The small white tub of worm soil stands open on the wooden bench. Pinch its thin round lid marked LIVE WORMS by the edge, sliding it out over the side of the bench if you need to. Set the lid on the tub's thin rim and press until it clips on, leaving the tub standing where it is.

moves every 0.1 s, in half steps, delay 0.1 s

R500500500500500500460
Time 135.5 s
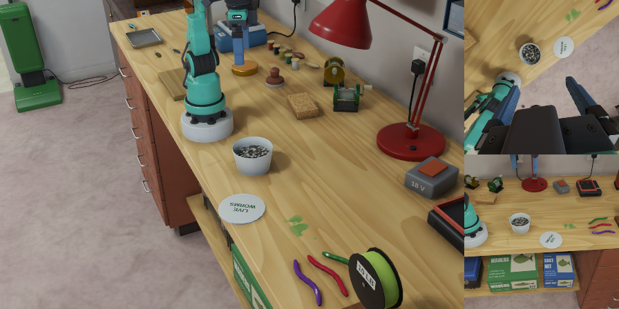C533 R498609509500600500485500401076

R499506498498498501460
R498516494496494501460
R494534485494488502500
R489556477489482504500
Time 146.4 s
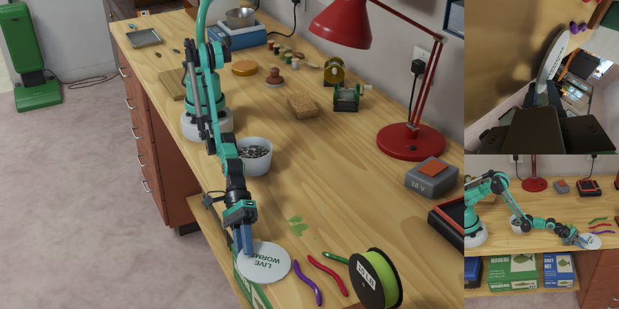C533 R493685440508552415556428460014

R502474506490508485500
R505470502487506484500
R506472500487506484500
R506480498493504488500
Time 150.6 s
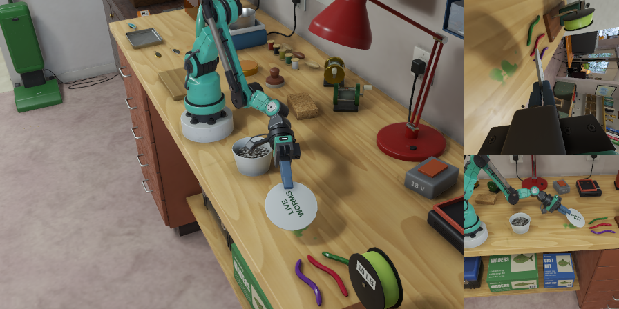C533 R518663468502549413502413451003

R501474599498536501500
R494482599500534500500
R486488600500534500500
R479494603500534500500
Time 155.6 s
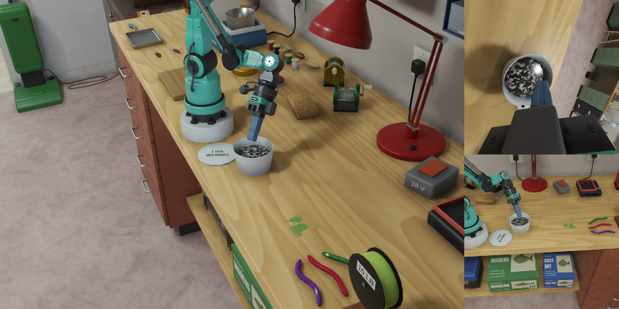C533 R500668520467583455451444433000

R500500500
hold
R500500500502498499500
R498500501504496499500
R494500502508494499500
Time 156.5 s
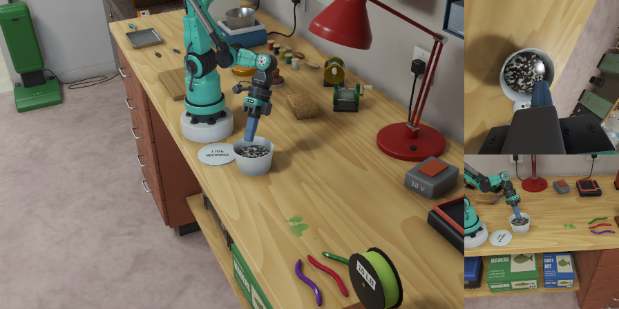C533 R498668521473589463457454422000

R478500511532478494500
R480500510530478494500
R480502510530478494500
R478502511532478494500
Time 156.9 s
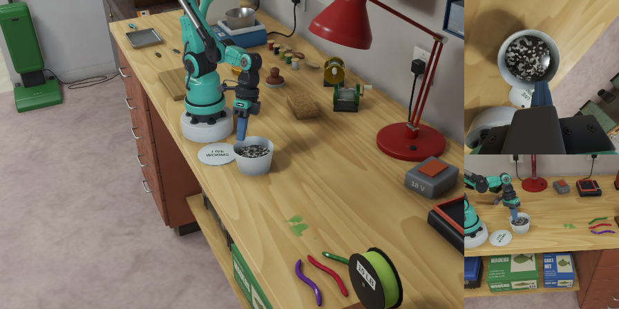C533 R492668523483597483471479407000

R480500508529478493500
R480500508529480493500
R478502509532478494500
R480506510530478494500
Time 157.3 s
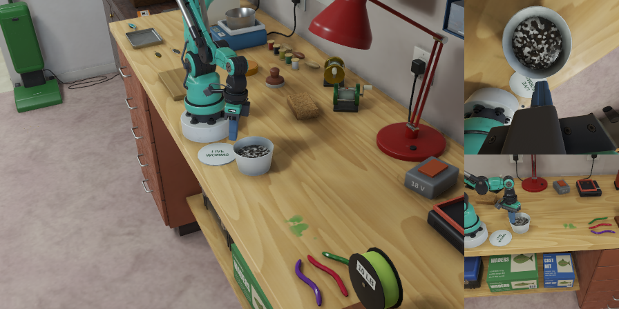C533 R488669525489599501484500401000

R480508510530478494500
R478512509532478494500
R478522511532478494500
R480530510530480494500
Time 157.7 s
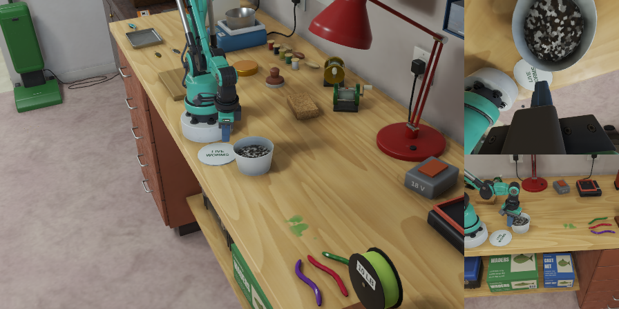C533 R484670527492597523501523403000

R483540507524482495500
R487550505519486494500
R493546503510492498500
R498534501
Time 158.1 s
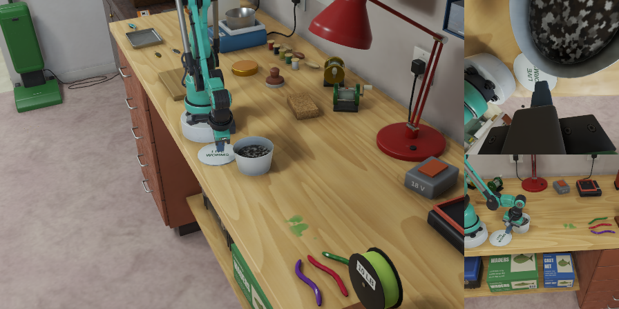C533 R480679529491591540515541410000

R500524500
R500516500500500500500
R500512500
R499508498
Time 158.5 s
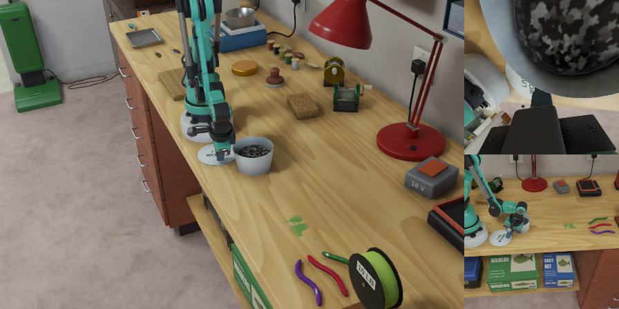C533 R480685529491591541516542411000

hold
hold
R500504500
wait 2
R499504496499500503500
R496504489500500504500
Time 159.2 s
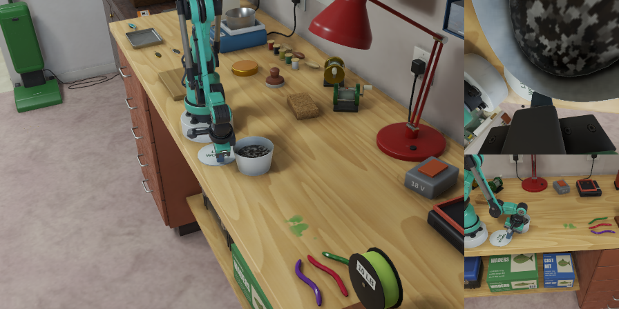C533 R480686529491591541516542411000

R492504480497500508500
R490504474496500510500
R488506470496500510500
R487506468494500511500
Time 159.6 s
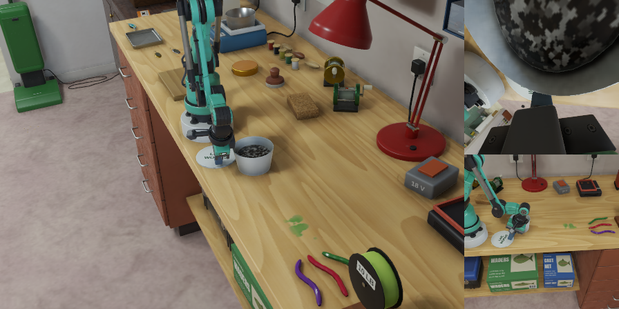C533 R478686525487591540514542410000

R490506465489500511500
R492506462485500510500
R496506458482500509500
R501506454481500506500
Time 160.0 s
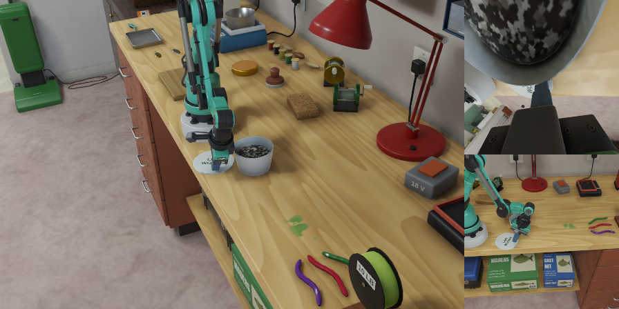C533 R477685518480592535511537408000

R507508452483502500500
R511508452484502498500
R515506451483500496500
R518502452483500494500
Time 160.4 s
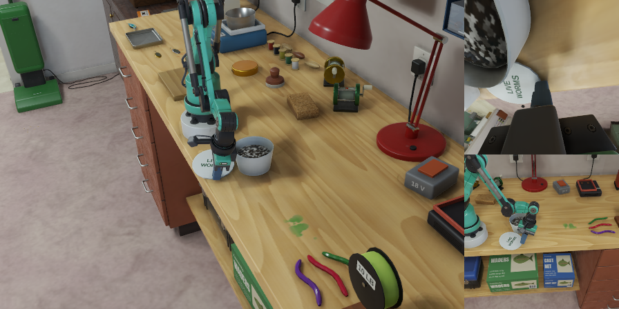C533 R478686509479595524510526404000

R518502454485500495500
R516500455485500495500
R516500453485500495500
R516502453485500495500
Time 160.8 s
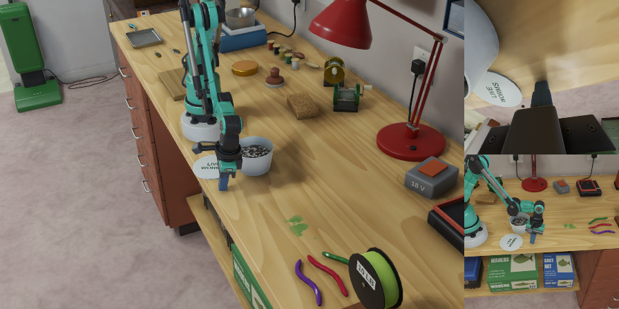C533 R482687498483598513511515402000

R518502452485500495500
R518500454485500495500
R518500454485500495500
R516500455485500495500
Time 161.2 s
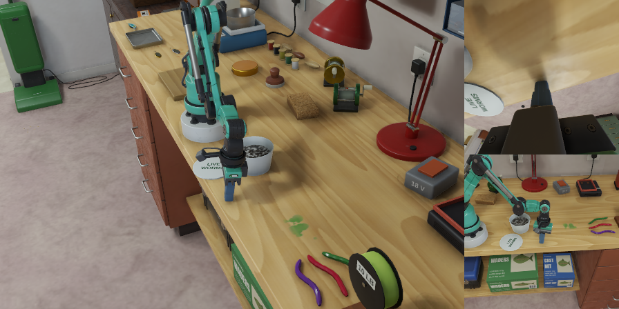C533 R486687487487599501511502401000

R518500454483500496500
R518500454483500496500
R516500455484500498500
R516500455486500497500
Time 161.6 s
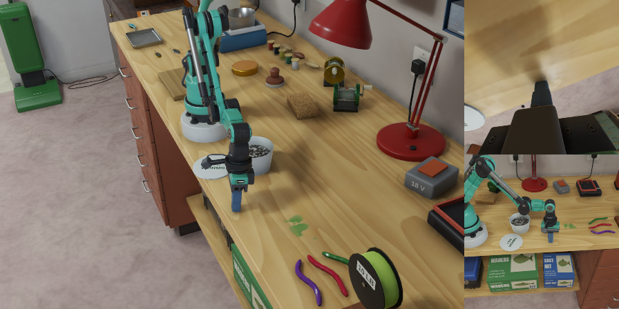C533 R490687478490599490511491401000

R516500455484500498500
R516500453484500498500
R518500452484498498500
R518500452484498498500
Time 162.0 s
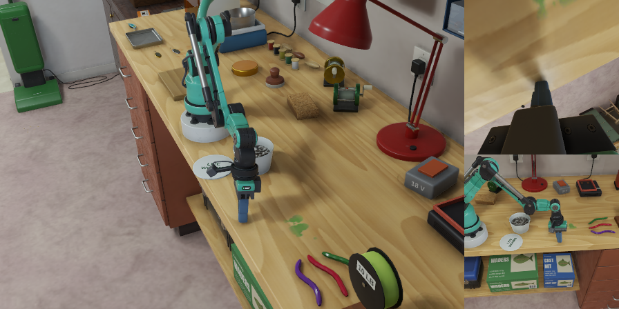C533 R493687468491597479511480403000

R516500455484500498500
R518500454483500496500
R517500457483500496500
R513500463486500497500
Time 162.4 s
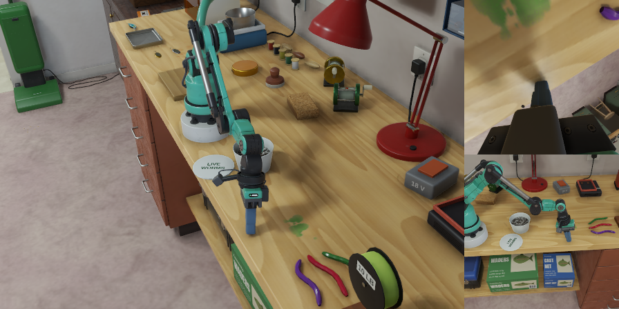C533 R497687458494594468511468406000

R510500470491500499500
R506500483494500500500
R501500493
R501500497
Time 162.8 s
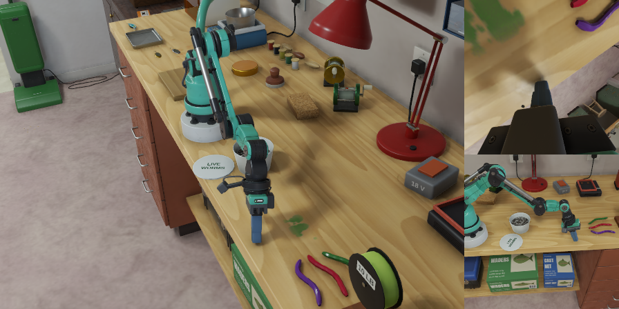C533 R500687452495592460511461409000

hold
hold
hold
R498490505
R496480512503500501500
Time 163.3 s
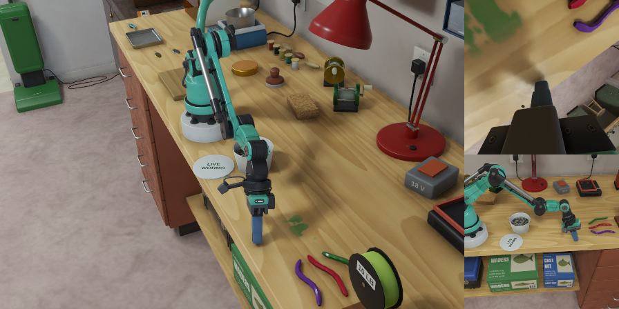C533 R500686451495592460511461409000

R489474532510496503500
R482472559519492503500
R474480581526488505500
R469488596528486506500
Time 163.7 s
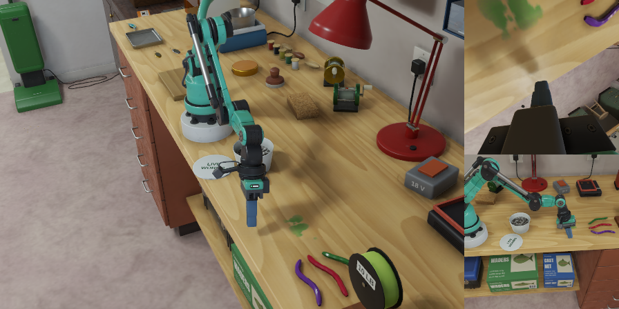C533 R497681461494595469515470406000

R468494603530486505500
R469494605533486506500
R468496603531486507500
R469498601531486507500
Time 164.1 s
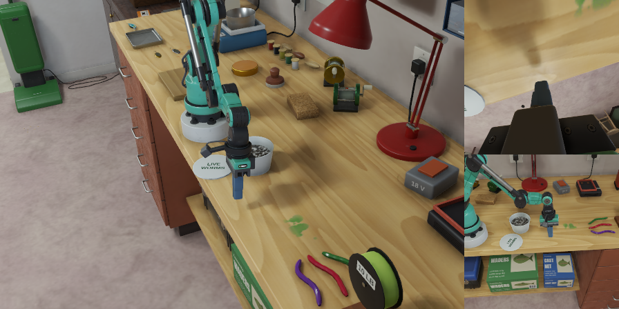C533 R490679483492599490526492404000

R470500598531488507500
R469500596528488506500
R469502594528486506500
R471502594528486506500
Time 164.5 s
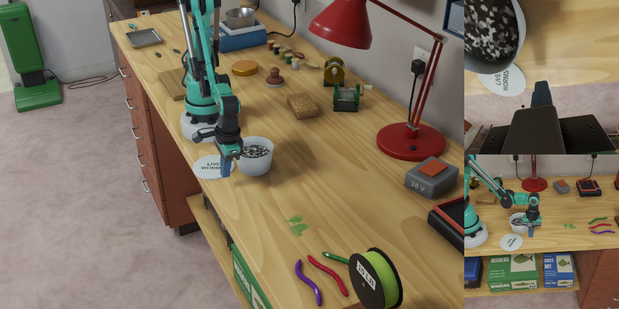C533 R483679504487599510535514407000

R471506589526488507500
R475510579524490506500
R483520550516494502500
R492526523507498501500
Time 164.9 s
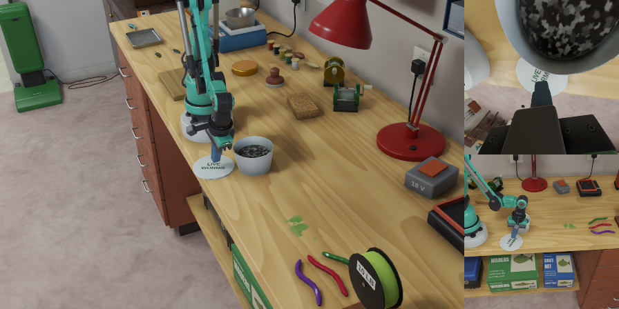C533 R477682523482595527542532415000

R499524507
R499518503
R500514500
R500510500
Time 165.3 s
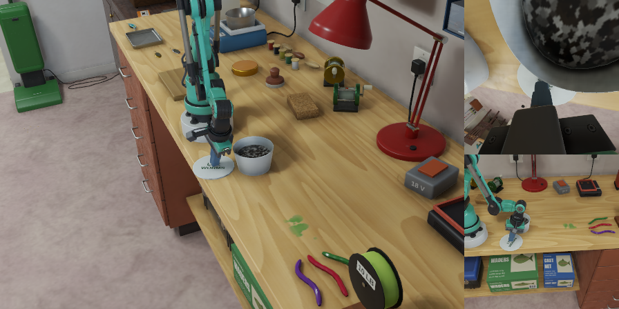C533 R476686524481594527542533415000

hold
hold
R500506494
R501508487
R502510478
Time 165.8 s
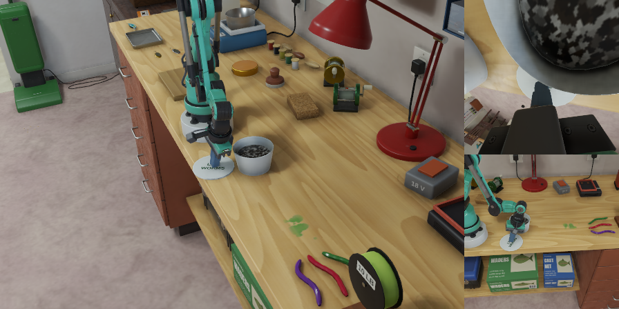C533 R476686523481594528542533416000

R503510471
R505510464
R508512460
R512512459
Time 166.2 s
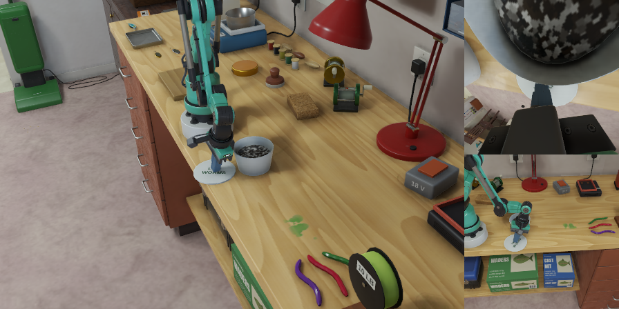C533 R477686517481594529542534416000

R513512458
R513512458
R513512458
R515512457
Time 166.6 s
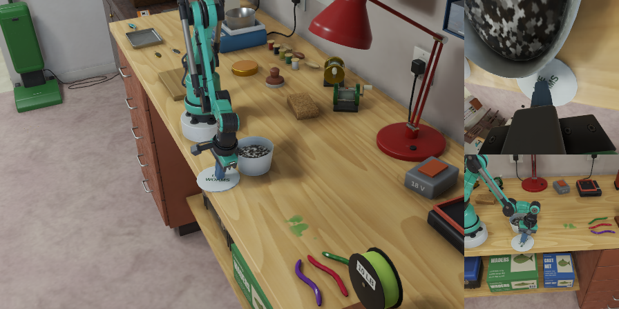C533 R480686510481594529542534416000

R515512457
R515512457
R515512457
R515512457
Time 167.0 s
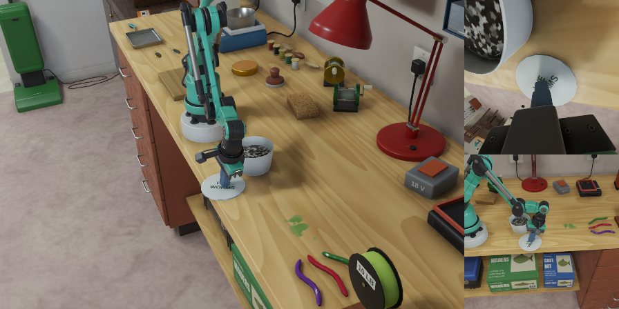C533 R483686501481594529542534416000

R516512459
R516512459
R515512457
R514512460
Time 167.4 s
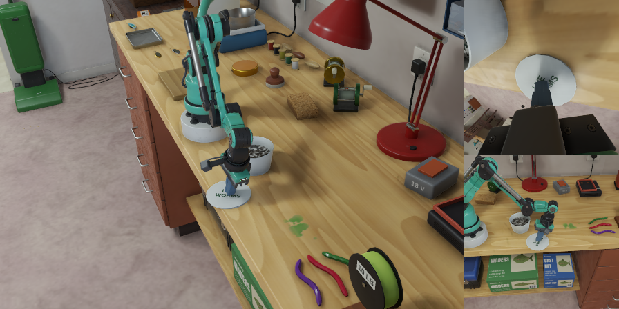C533 R486686493481594529542534416000

R515512457
R515512457
R516512459
R514512460
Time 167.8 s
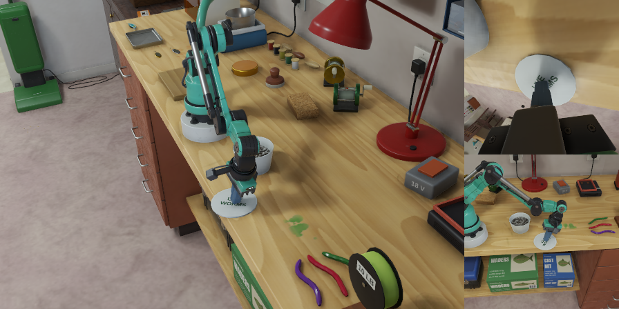C533 R489686485481594529542534416000

R514512460
R514510460
R514510464
R510508472
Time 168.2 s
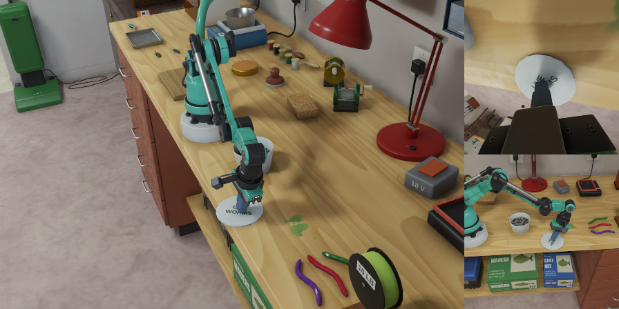C533 R492686477481594529542534416000

R506506483
R503506490
hold
hold
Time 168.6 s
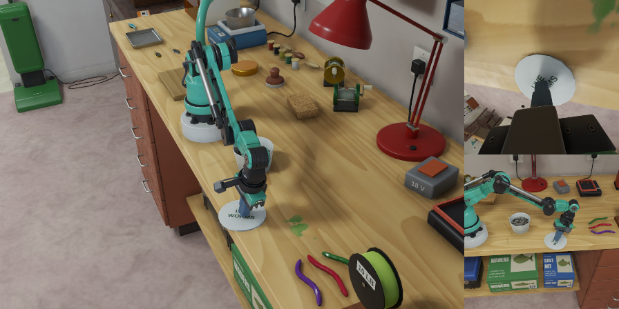C533 R493686474481594528542534416000

hold
R501496497496498500500
R501488497490496497500
R502486499479494496500
R502490499470490495500
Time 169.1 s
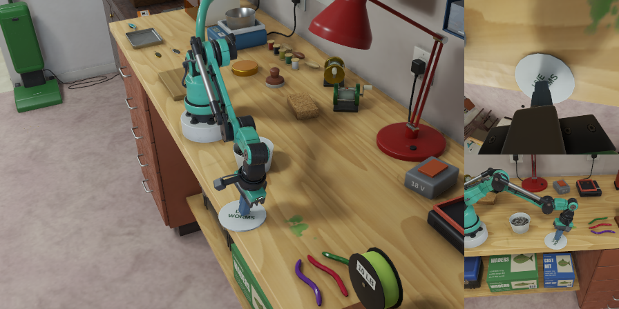C533 R493684474482596523544528415000

R501494502467488494500
R501496502467488492500
R501498502466486490500
R503500501465486493500
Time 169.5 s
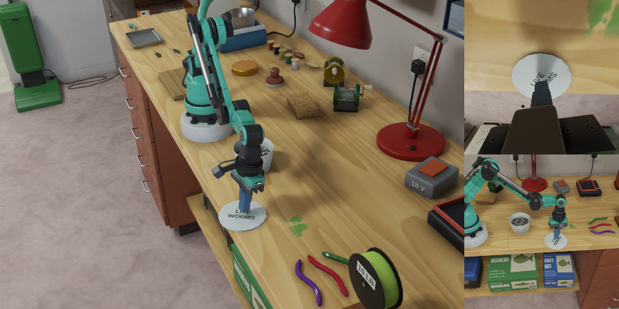C533 R494683474487599497553504415000

R503500501465488493500
R503500503465488493500
R501500504467488492500
R501502502467486492500
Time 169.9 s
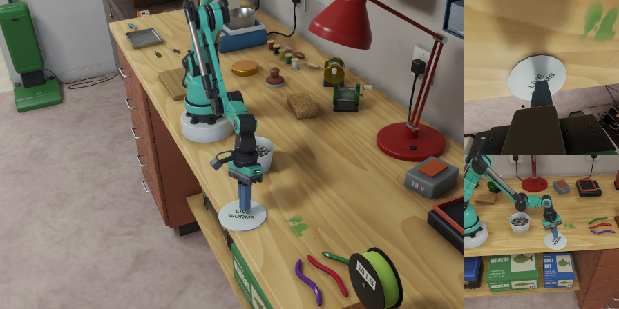C533 R494683475495595470560479423000

R503506501469488493500
R503510501476492494500
R502512499486494497500
R499510498
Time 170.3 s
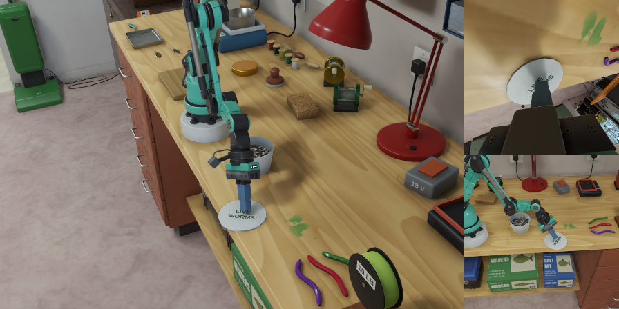C533 R495685475503587451564461434000

R500506496
R502508488
R506508476
R507510469
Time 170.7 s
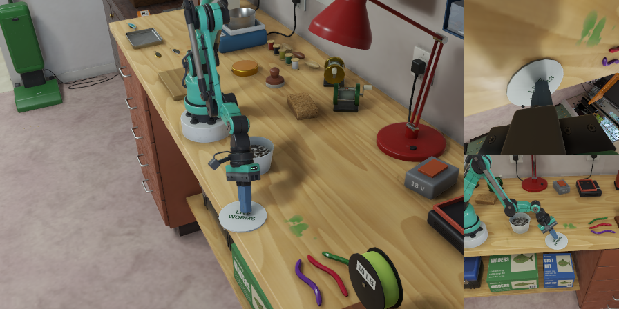C533 R495685474503587450565460435000

R507510465
R507510463
R509510462
R509510462
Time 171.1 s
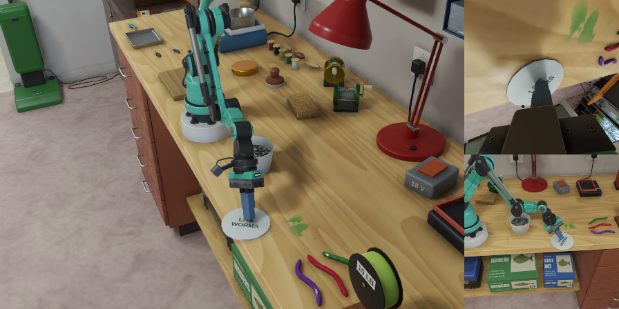C533 R497685467503587450565461435000

R508510460
R509510462
R509510462
R509510462
